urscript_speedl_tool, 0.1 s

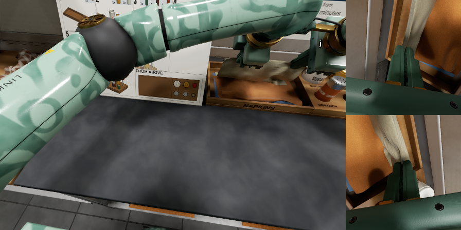R 348 274 374, 7 84 54, 14 -54 83, 2. L 196 271 395, 9 83 54, -12 55 -83, 2. Base. Head 8 54. Camera 385, 0 81 58, 100 0 0

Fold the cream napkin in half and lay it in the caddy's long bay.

speedl(in_tool([0.003, 0.119, -0.027, -0.39, 0.00, 0.00]), a=5) # right
rq_move(255) # right
speedl(in_tool([0.007, -0.120, -0.032, 0.42, 0.00, -0.02]), a=5) # left
rq_move(255) # left
set_base([0.000, 0.000, 0.00])
set_head([0.00, 0.00])
